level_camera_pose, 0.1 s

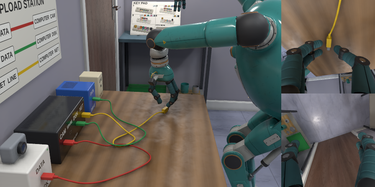R 237 175 1770, 0 100 0, -40 0 -92, 126, tips 0 -75 146, 12 74 147, -12 74 147. L 90 426 973, 15 98 11, -84 7 53, 24, tips 0 21 146, 12 -20 147, -12 -20 147. Base. Camera 474, 0 38 93, 100 -1 0
R559544693500600500460500408126t500500500i500500500m500500500 L523607493515598511416507553024t500500500i500500500m500500500 B500500500

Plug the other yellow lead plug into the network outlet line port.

L523611493515598511416507553024t500501500i500500499
